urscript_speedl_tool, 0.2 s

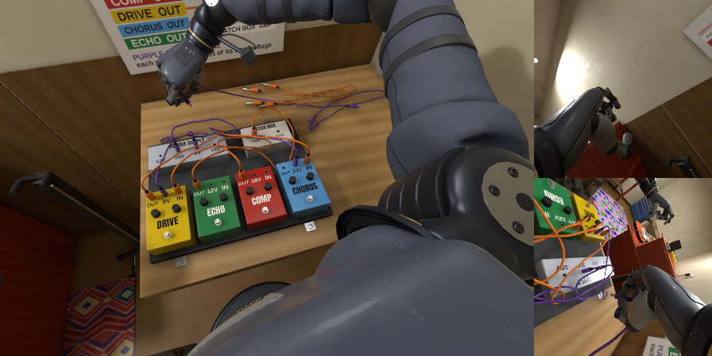R -204 385 463, -33 93 18, -63 -7 -77, 0, tips 19 35 107, 20 55 108, 7 45 63, -10 43 56, -22 42 51. L -508 305 143, -51 50 70, 30 86 -41, 33, tips 15 -13 110, 15 -80 110, 7 -43 74, -10 -40 66, -21 -39 60. Base. Head -36 58. Camera 533, 0 85 53, 100 0 0

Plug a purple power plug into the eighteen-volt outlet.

speedl(in_tool([0.037, 0.017, -0.040, -0.27, -0.45, -0.50]), a=5) # right
rq_move(255) # right
set_thumb([0.000, 0.000, 0.000]) # right
set_index([0.000, 0.000, 0.000]) # right
set_middle([0.000, 0.000, 0.000]) # right
set_ring([0.000, 0.000, 0.000]) # right
set_little([0.000, 0.000, 0.000]) # right
speedl(in_tool([0.000, 0.000, 0.000, 0.00, 0.00, 0.00]), a=5) # left
rq_move(165) # left
set_thumb([0.000, 0.000, 0.000]) # left
set_index([0.000, 0.000, 0.000]) # left
set_middle([0.000, 0.000, 0.000]) # left
set_ring([0.000, 0.000, 0.000]) # left
set_little([0.000, 0.000, 0.000]) # left
set_base([0.000, 0.000, 0.00])
set_head([0.00, 0.00])
